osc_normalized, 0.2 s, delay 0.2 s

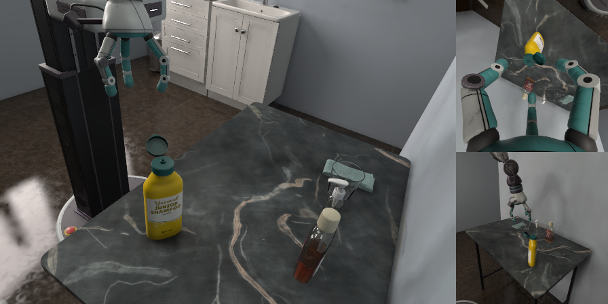R 421 -250 320, 21 -15 -97, 4 99 -14, 76, tips 0 -45 123, 38 22 123, -39 22 123. Camera 785 -580 545, -37 72 -59, 84 53 11

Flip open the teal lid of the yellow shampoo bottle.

done
